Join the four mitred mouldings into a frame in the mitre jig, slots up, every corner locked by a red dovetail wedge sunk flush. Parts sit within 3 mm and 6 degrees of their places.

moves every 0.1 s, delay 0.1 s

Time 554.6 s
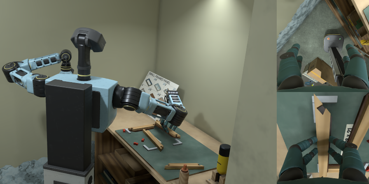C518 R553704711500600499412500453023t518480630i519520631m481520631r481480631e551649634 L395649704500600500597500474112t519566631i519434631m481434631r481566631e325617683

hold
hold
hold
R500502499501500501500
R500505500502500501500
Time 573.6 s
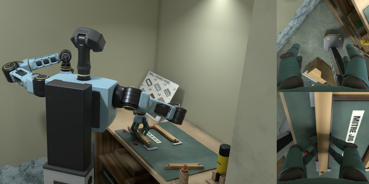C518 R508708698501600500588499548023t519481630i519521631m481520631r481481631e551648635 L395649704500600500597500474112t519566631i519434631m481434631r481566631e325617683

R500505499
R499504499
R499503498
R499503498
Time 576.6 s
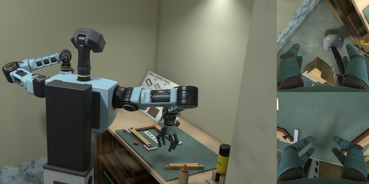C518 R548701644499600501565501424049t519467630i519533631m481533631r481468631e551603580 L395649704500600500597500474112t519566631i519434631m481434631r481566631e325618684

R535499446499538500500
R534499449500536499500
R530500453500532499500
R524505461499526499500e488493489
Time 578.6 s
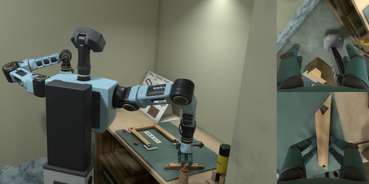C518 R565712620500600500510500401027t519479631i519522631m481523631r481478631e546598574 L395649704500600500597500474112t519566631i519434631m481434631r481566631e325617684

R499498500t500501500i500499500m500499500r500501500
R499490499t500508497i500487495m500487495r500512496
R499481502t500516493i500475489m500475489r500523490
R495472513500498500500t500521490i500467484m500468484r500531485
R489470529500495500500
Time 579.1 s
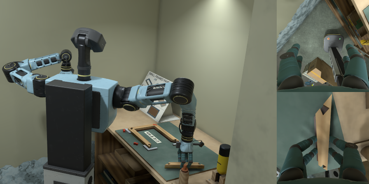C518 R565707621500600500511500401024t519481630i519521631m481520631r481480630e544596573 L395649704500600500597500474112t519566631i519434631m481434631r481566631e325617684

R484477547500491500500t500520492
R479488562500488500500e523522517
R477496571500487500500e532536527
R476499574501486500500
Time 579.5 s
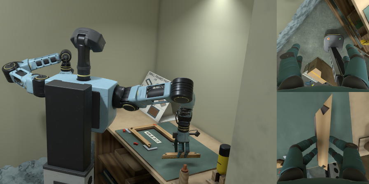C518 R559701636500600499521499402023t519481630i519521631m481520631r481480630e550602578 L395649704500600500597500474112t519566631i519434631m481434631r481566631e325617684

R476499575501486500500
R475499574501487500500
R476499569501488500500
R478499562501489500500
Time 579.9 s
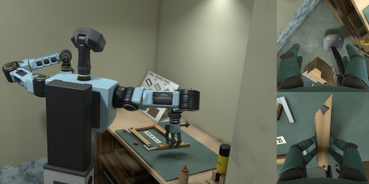C518 R550701661500600499536499407023t519481630i519521631m481520631r481480630e559619594 L395649704500600500597500474112t519566631i519434631m481434631r481566631e325617683

R482502551501491500500
R485506539501493500500
R491509524501495500500
R495510511
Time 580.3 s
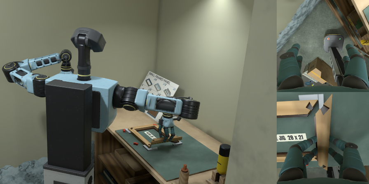C518 R544702678500600499545500411023t519481630i519521631m481520631r481480630e561631606 L395649704500600500597500474112t519566631i519434631m481434631r481566631e325617683

R498508503
hold
hold
hold
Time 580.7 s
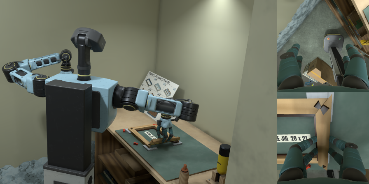C518 R543705680500600500547500412023t519481630i519521631m481520631r481480630e560632607 L395649704500600500597500474112t519566631i519434631m481434631r481566631e325617683

hold
R500503499
R500506500501499499500
R499508501
R498507501
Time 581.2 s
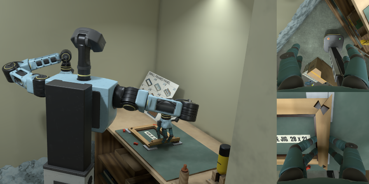C518 R543706680500600500547500412023t519481630i519521631m481520631r481480630e560633608 L395649704500600500597500474112t519566631i519434631m481434631r481566631e325617683

R498505501
R498504502
R498504502
R499505501
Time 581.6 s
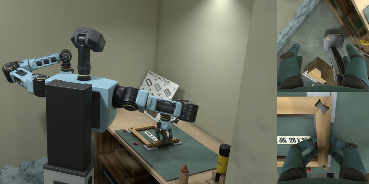C518 R543708681500600501548500412023t519481630i519521631m481520631r481481630e560634609 L395649704500600500597500474112t519566631i519434631m481434631r481566631e325617683

R500505499
R500504499
R500503498
R500503498
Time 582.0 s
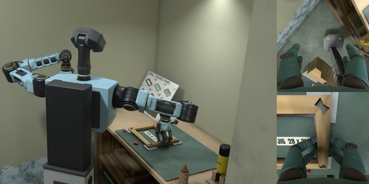C518 R543710681500600501548500412023t519481630i519521631m481520631r481480630e560635609 L395649704500600500597500474112t519566631i519434631m481434631r481566631e325617683

R500505498
R500505499
hold
hold
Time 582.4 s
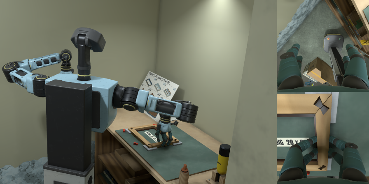C518 R543712681500600501548500412023t519481630i519521631m481520631r481481630e560635609 L395649704500600500597500474112t519566631i519434631m481434631r481566631e325617683

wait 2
R499501499t500515494i500475489m500476490r500523490
R499502499t500505499i500491498m500492498r500508498
Rt500499500i500501500m500501500r500499500
R499501499t500497500i500503500m500503500r500497500
R499493499t500495500i500505500m500505500r500495500
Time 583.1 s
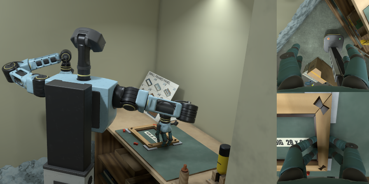C518 R543712681500600501548501412028t519479630i519523631m481523631r481479630e560635609 L395649704500600500597500474112t519566631i519434631m481434631r481566631e325617683

R498484499500499500500t500482500i500517499m500517499r500482500
R489471498500496500500t500482500i500516500m500516500r500481500
R476466497499491500500t500488500i500511500m500511500r500487500
R457473495499483500500r500495500
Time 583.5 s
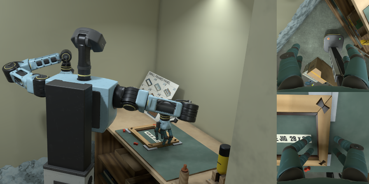C518 R538703680501600500553500415061t519461631i519538631m481538631r481461631e560633608 L395649704500600500597500474112t519566631i519434631m481434631r481566631e325617683

R440485494499476500500
R430494493500471501500
R428499492500470501500e496519525
R432500492500472501500
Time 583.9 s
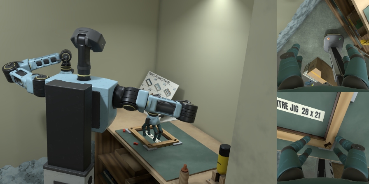C518 R519701677500600500575500433061t519461631i519539631m481538631r481461631e560637613 L395649704500600500597500474112t519566631i519434631m481434631r481566631e325617683

R439501493500475501500
R454508495500482500500
R470516496500488500500
R484519497
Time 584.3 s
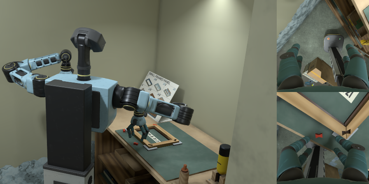C518 R501704675501600500589500454061t519461631i519539631m481538631r481461631e556644622 L395649704500600500597500474112t519566631i519434631m481434631r481566631e325617683

R493516498500497501500
R498509498
R500504499
hold
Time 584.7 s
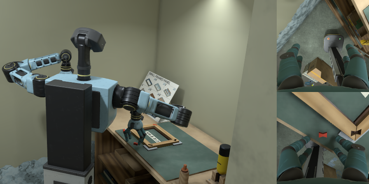C518 R500707675500600500590500456061t519461631i519539631m481538631r481461631e556646622 L395649704500600500597500474112t519566631i519434631m481434631r481566631e325617683

hold
hold
R500506499t500512500i500488500m500488500r500512500
R500513499
R500516499t500512500i500488500m500488500r500512500
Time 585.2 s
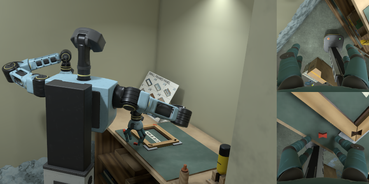C518 R500709675500600500589500455045t519469631i519531631m481531631r481468631e555647622 L395649704500600500597500474112t519566631i519434631m481434631r481566631e325617683

R500514499t500512500i500488500m500488500r500512500
R500509499t500512500i500487500m500488500r500512500
Rt500505500i500495500m500495500r500505500
Rt500503499i500493498m500493498r500506498
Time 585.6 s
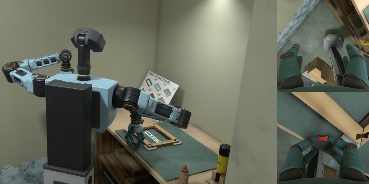C518 R500713675500600500589500455022t519482631i519520632m481519631r481481631e555648622 L395649704500600500597500474112t519566631i519434631m481434631r481566631e325617683

Rt500506498i500489496m500490497r500510497
Rt500507498i500488496m500489497r500510497
R500498500t500507498r500508498
R500490500t500508498i500489497
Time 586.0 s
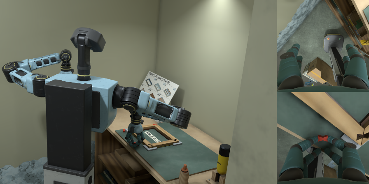C518 R500713675500600500589500455019t519482630i519518631m481509628r481490628e555648622 L395649704500600500597500474112t519566631i519434631m481434631r481566631e325617683

R502479499
R511468494500498500500t500507498i500488496
R524464488499495500500
R539472482499491500500
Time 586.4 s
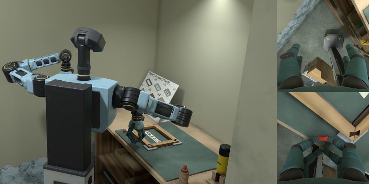C518 R503704674500600500590500457019t519483631i519518631m481508628r481492628e557643619 L395649704500600500597500474112t519566631i519434631m481434631r481566631e325617683

R549485478500489500500
R547499478500489500500
R539508482500491500500
R524513488
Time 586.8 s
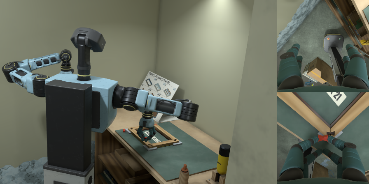C518 R519702667499600500595501469019t519483631i519518631m481508628r481492628e561631605 L395649704500600500597500474112t519566631i519434631m481434631r481566631e325617683

R512513495
R503509498
hold
hold
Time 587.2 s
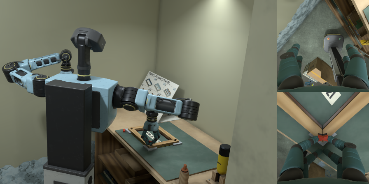C518 R522705667500600500596500471019t519483631i519518631m481508628r481492628e561630603 L395649704500600500597500474112t519566631i519434631m481434631r481566631e325617683

hold
R499502499501500499500
R499505500
R499506500
R499507499500500499500
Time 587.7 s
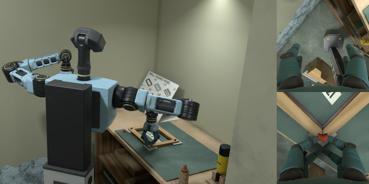C518 R522706667500600501596500471019t519483631i519518631m481508628r481492628e560630604 L395649704500600500597500474112t519566631i519434631m481434631r481566631e325617683

R499506499
R499506499
hold
hold
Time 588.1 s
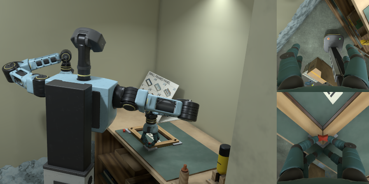C518 R522708667501600501596499471019t519483631i519518631m481508628r481492628e560631604 L395649704500600500597500474112t519566631i519434631m481434631r481566631e325617683

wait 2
R500503499t500503499i500494498
Rt500499500i500499500
Rt500498500i500502500m500502500r500498500
R500502499t500496500i500504500m500505500r500495500
R500496499t500495500i500505500m500505500r500495500
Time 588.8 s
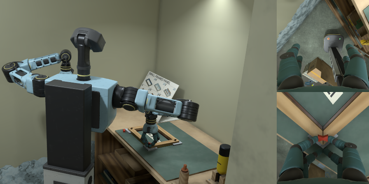C518 R522708667501600501596499471021t519482630i519519630m481509628r481490628e560631604 L395649704500600500597500474112t519566631i519434631m481434631r481566631e325617683

R500489499
R500485499t500497501m500504501r500496501
R500485499500500501500t500499501i500501501m500507502r500494502
R500490499m500508502r500493502
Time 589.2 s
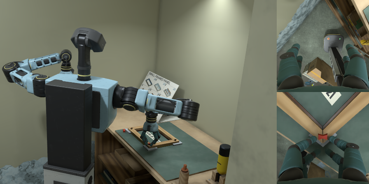C518 R522705667501600501596499471030t519477631i519523631m481515629r481485628e561630603 L395649704500600500597500474112t519566631i519434631m481434631r481566631e325617683

Rm500507502r500493502
Rm500505502
Rm500503501r500497501
Rr500498501
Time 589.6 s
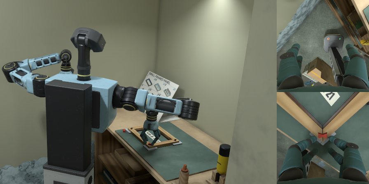C518 R522703667500600501596500471030t519477631i519523631m481522631r481478631e561629603 L395649704500600500597500474112t519566631i519434631m481434631r481566631e325617683

hold
Rt500505500i500494500m500495500r500504501
Rm500495500
R500501499t500505500i500494500m500495500r500505500
Rt500505500i500494500m500495500r500506500
Rt500505500i500494500m500495500r500506500
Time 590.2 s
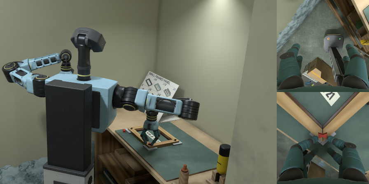C518 R522704667500600501596500471019t519482631i519518631m481517631r481482631e561629603 L395649704500600500597500474112t519566631i519434631m481434631r481566631e325617683

R499501499t500505500i500494500m500495500r500506500
Rt500505500i500494500m500495500r500506500
R499501499t500505500i500494500m500495500r500506500
R500501500t500505500i500494500m500495500r500506500
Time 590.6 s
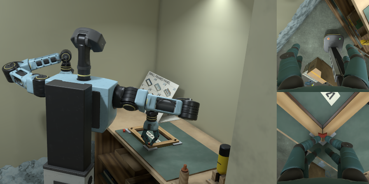C518 R522704667500600500596500471005t519489631i519511632m481512631r481489631e561629603 L395649704500600500597500474112t519566631i519434631m481434631r481566631e325617683

Rt500505500i500494500m500495500r500506500
R500501499t500505500m500495500
R500501499t500503499i500495498m500496499r500505498
R500503499t500505498i500492497m500494498r500507497
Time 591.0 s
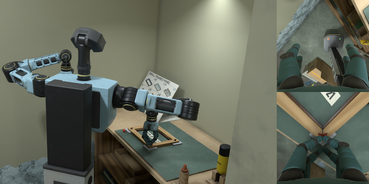C518 R522705667500600500596500471000t519493632i519507632m481507632r481494632e561630603 L395649704500600500597500474112t519566631i519434631m481434631r481566631e325617683

R500506499i500493497
R500509499i500493497m500494497r500507497
R500512499
R499515499t500507497i500490495m500490495r500510495
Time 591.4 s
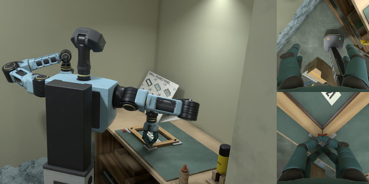C518 R522706667501600501596500471000t519494631i519505631m481507631r481495631e561630604 L395649704500600500597500474112t519566631i519434631m481434631r481566631e325617683

R500519499t500512494i500481490m500482491r500519490
R500521498498500501500t500516492i500475486m500476486r500525485
R500520498
R501516498
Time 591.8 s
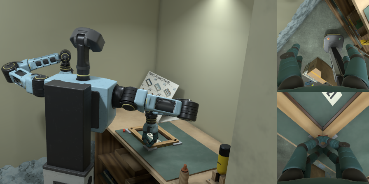C518 R522708667501600502596500471000t519495630i519505630m481506631r481496631e560631604 L394649704500600500597500474112t519566631i519434631m481434631r481566631e325617684

R501515498
hold
hold
R501508498i500476487r500523486
R501501498t500504497i500489494m500489493r500511493
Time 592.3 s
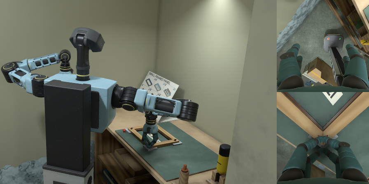C518 R522709667501600503596499471000t519495630i519505630m481506631r481496631e560631604 L394649704500600500597500474112t519566631i519434631m481434631r481566631e325617683

R501492498t500482501i500514501m500513500r500485500
R503483497498502501500t500469501i500532501m500531500r500468500
R517477493499508501500t500470501i500533501m500531501r500467501
R535477487500516500500
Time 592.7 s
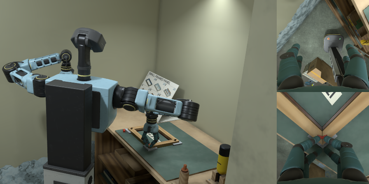C518 R523706667500600500595500469033t519473631i519523632m481523631r481477632e561629602 L395649705500600500597500474112t519566631i519434631m481434631r481566631e325617684

R553485481500524500500
R565492478500530500500
R571497476500533500500t500499500m500502500
R574499476500534500500e490478476
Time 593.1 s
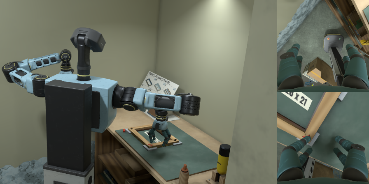C518 R541701662500600500583500444061t519462631i519539631m481538631r481462631e559616592 L395649704500600500597500474112t519566631i519434631m481434631r481566631e325617683

R574499475500534499500
R573499475500533499500
R573499475500533499500
R573499475500533499500
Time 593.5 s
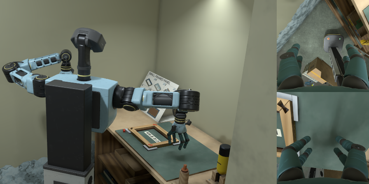C518 R566701655499600500555501416061t519461631i519539631m481538631r481461631e556612586 L395649704500600500597500474112t519566631i519434631m481434631r481566631e325617684

R573499475500534499500
R573500475499534499500
R572500475499533499500
R571500476499533499500
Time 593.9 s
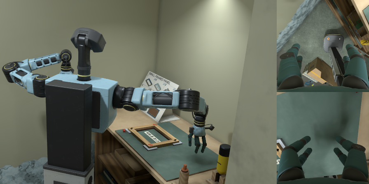C518 R595701647499600500513500401061t519461631i519539631m481538631r481461631e557614588 L395649704500600500597500474112t519566631i519434631m481434631r481566631e325617683

R566500477500531499500
R559501480500528499500
R544509485500521499500
R529516490499514499500
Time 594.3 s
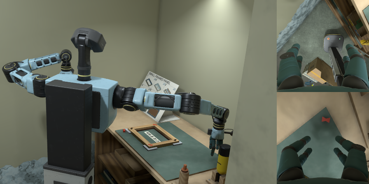C518 R614701642499600501483500401061t519461631i519539631m481538631r481461631e560621595 L395649704500600500597500474112t519566631i519434631m481434631r481566631e325617683

R514519494499507499500
R505517498
hold
R498505500
